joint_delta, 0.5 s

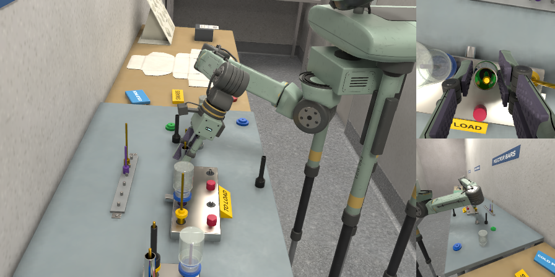R joints 43 102 -68 126 87 -99 -92, 658 129 116, 43 -3 -90, -9 -100 -1, 32. Torso joints 606. Base. Camera 883 1099 715, -25 -85 -47, -97 24 7

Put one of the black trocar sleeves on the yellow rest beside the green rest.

R496515530479524482487500
